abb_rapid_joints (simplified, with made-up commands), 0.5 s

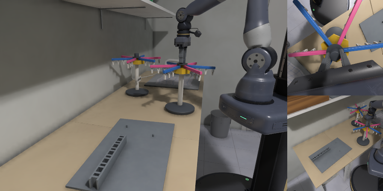R joints 57 16 99 0 65 169, 257 -305 1028, -1 0 -100, 71 70 0, 30. Torso joints 508. Base. Camera 745 665 1178, -26 -91 -31, -96 27 0
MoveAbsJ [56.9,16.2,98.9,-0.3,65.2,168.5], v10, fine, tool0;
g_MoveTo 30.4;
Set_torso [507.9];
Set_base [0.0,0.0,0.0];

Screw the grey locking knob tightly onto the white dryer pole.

MoveAbsJ [57.1,16.1,99.1,0.0,64.7,121.4], v10, fine, tool0;
g_MoveTo 45.4;
Set_base [0.1,0.1,0.0];
